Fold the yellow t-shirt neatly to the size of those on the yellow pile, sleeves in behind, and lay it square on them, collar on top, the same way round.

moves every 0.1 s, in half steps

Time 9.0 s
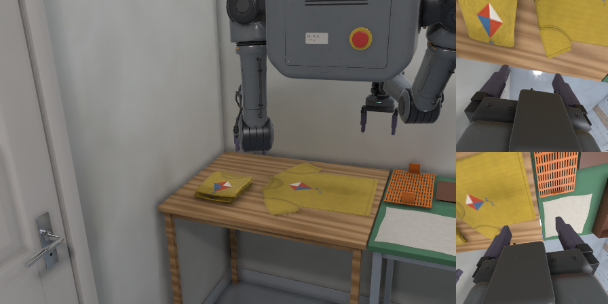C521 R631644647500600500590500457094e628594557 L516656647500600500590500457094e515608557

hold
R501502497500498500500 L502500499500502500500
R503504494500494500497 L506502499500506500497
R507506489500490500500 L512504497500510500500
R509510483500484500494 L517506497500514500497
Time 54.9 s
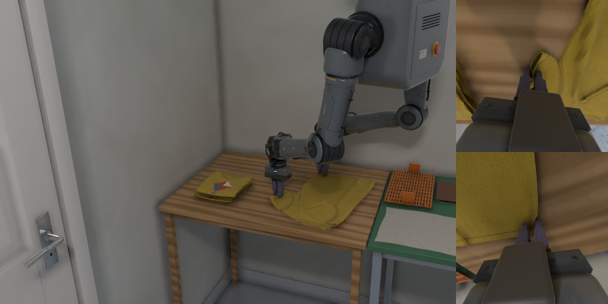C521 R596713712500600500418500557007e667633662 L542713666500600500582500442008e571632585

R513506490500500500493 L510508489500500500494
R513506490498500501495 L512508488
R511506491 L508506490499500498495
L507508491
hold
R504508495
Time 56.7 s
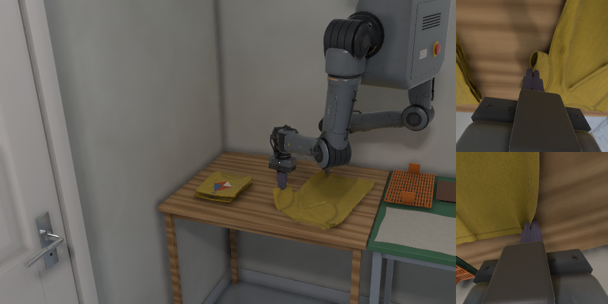C521 R599709711497600502418497557002e671633658 L546702663497600501582503442003e574633577

R504490495506502510500 L518470487506500510500
R504490495508500509500 L518470487508500509500
R507490496508500509500 L520474486507500508500
R509490495506500510500 L521476485507500508500
R509492495506500510500 L525478483506500510500
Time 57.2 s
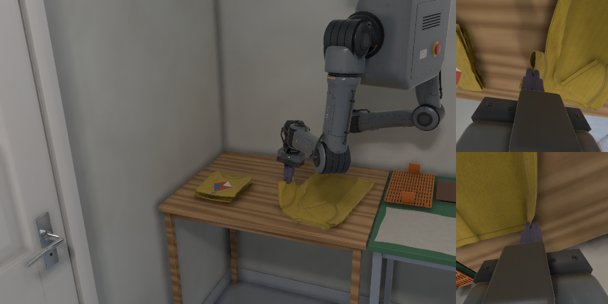C521 R600706709488599508419486557002e679632655 L551694660488599508581514443003e571633566

R508492493508500509500 L527480482506500510500
R508492493508500509500 L527480482508500509500
R509494495506500510500 L527482482508500509500
R510496494507500512500 L528488481506500510500
R510496494509500511500 L528490481506500510500
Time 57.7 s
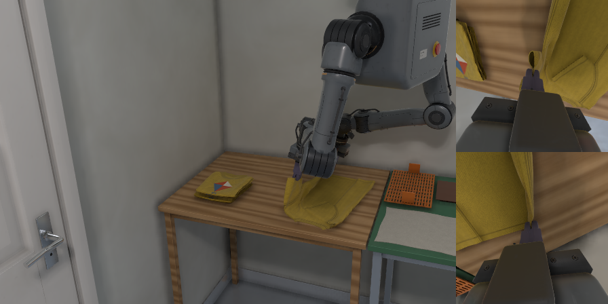C521 R603704708479597515421474556002e688630652 L559689654478597514579526444003e558630557

R510496494508500509500 L530492480508500509500
R509498492506500510500 L532494479507500508500
R509498492506500510500 L531498477507500508500
R510500494508500509500 L532502479508500509500
R510500494508500509500 L530504480506500510500
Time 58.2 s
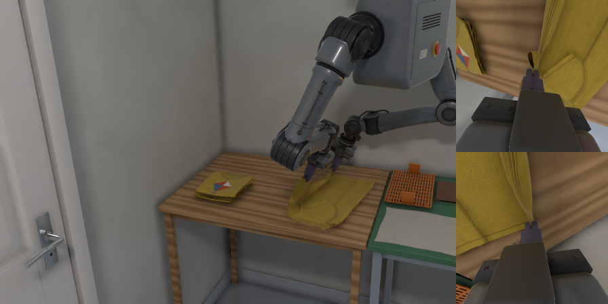C521 R606703706470593521424463554002e697626650 L568688648470593521576537447003e538622561

R509500495506500510500 L532506479505500509500
R509502492506500510500 L533510476505500509500
R511504491508500509500 L531512477505502509500
R509504495508500509500e517488485 L528514481505502509500
R510506497508500509500 L527518479506500510500
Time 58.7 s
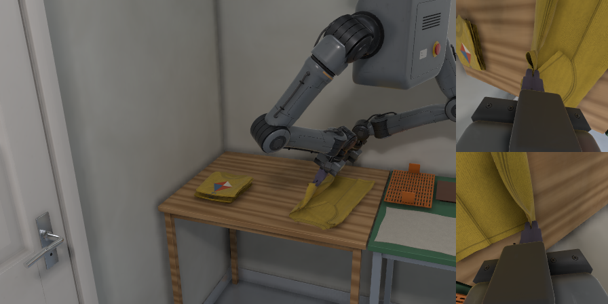C521 R608704704461588527428453551002e703623648 L576690643462588527572547449003e527614578

R509506495506500510500 L526520480506500510500
R509506495506500510500 L523520484506500510500
R507506496508500509500 L521522485505500509500
R506508494508500509500 L519524484505500509500
R506508494506500510500 L515524486505500509500
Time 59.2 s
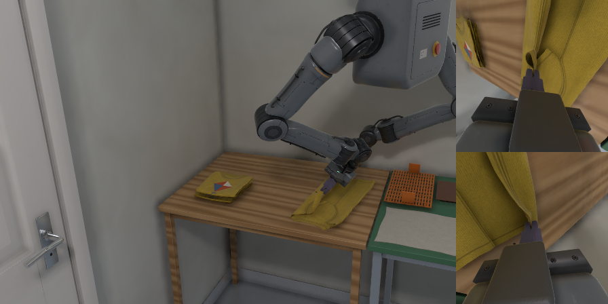C521 R610706702454582533433443548002e707620645 L582696638453582532567557452002e530612595

R505506497505500509500 L514522492507500508500
R503504498506500506500 L510518494506500506500
R501504497505500504500 L507514496503500505500
R501504497502500503500 L504510495
R500504500502500503500 L503508498501500502500
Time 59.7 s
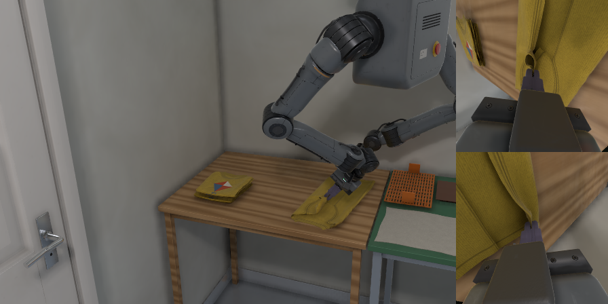C521 R611707702449578536436438545002e708619644 L584701636449578536564562455002e536614602

hold
R500500500
hold
hold
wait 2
L502502499502500503500
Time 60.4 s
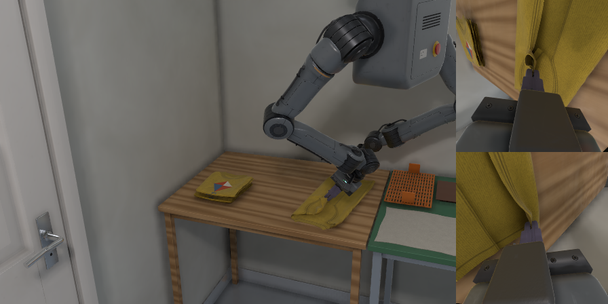C521 R611707702448577537437437545002e708619644 L585702636449578536564563455002e537614602

R502502499501500502500 L502502496503500505500
R503504498502500503500 L505504497504500507500
R503504498503500505500 L505506497506500510500
R503504498503500505500 L507508496509498511500
R503504498503500505500 L507510496509500511500
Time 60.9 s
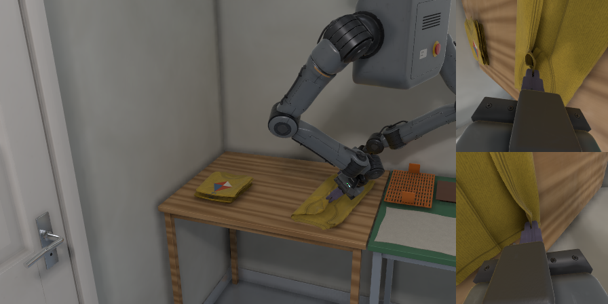C521 R612708701446575538439434543002e709619643 L586703635443572540559570459002e543615607

R503504498503500505500 L504510495507500512500
R502506496503500505500 L502508496506500510500
L503510498508500509500
R502504499502500503500 L503510498508500509500
R503504498 L503510498505500509500
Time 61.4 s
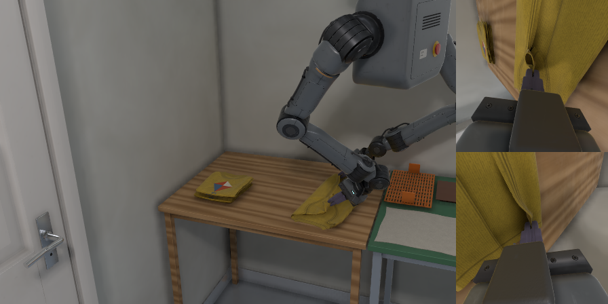C521 R612709701443572540442430542002e709618643 L587706634436562545551578464002e550617609

R503504498503500501500 L503510498504500507500
R500502500503500501500 L500508500504500507500
R500502500501500502500 L500504500503500505500
L500502500
R500500500
